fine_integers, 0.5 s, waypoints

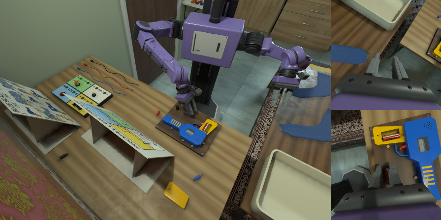R 557 27 55, 11 44 -89, 96 -26 -1, 22. L 440 402 135, 61 9 -79, 15 -99 0, 36. Base. Camera 1100 77 707, -59 -21 -78, -35 94 1
55704,2681,5453,-22292,-16988,-5290,2198,44037,40167,13484,-29167,-2183,-10056,3600,0,0,0

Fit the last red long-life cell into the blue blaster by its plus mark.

55776,2762,3393,-22294,-16985,-5296,2198,44046,40164,13476,-29167,-2182,-10050,3600,6,3,-2
